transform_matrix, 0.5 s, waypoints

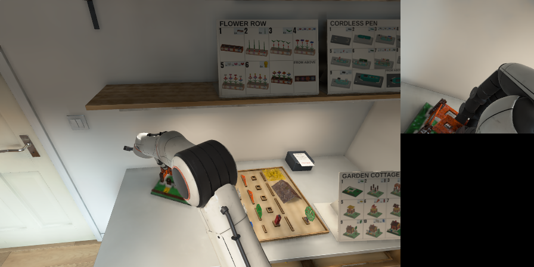R 758 262 162, 7 -4 -100, 93 -37 9, 0, tips 21 57 176, 32 76 177, 8 75 178, -14 61 79, -31 59 72. Base. Camera 31 150 823, 84 -7 -54, -9 -100 0
matrix: 0.372 0.925 0.074 0.758 0.928 -0.369 -0.044 0.262 -0.014 0.085 -0.996 0.162; gripper: 0.000; thumb: 0.021 0.057 0.176; index: 0.032 0.076 0.177; middle: 0.008 0.075 0.178; ring: -0.014 0.061 0.079; little: -0.031 0.059 0.072
base: 0.000 0.000 0.000

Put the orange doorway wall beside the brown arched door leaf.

matrix: 0.364 0.928 0.083 0.758 0.932 -0.361 -0.044 0.262 -0.011 0.094 -0.996 0.156; thumb: 0.023 0.084 0.165; index: 0.030 0.063 0.173; middle: 0.007 0.061 0.170; little: -0.030 0.059 0.073
